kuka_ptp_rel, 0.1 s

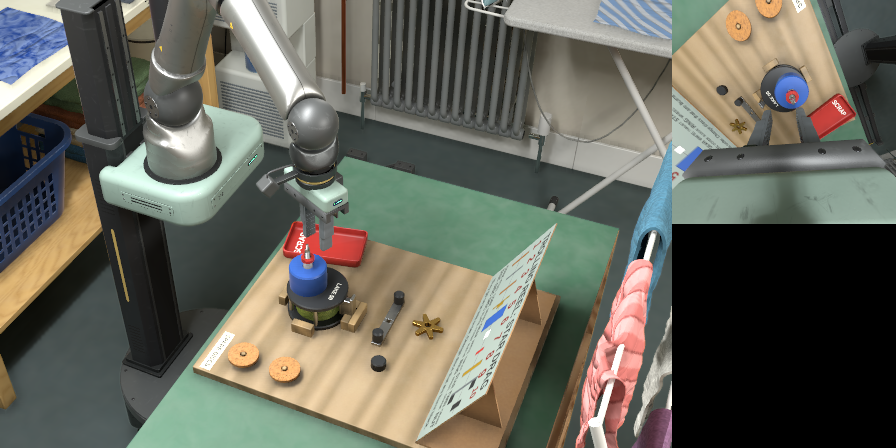R joints 22 21 -10 96 4 63 -97, 482 -254 190, 1 0 -100, -90 44 -1, 34. Torso joints 527. Camera 992 -1269 1190, -32 69 -65, 91 42 -1

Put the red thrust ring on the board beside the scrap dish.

PTP_REL {A1 0.14, A2 -0.59, A3 -0.31, A4 0.89, A5 0.06, A6 -0.16, A7 0.74}
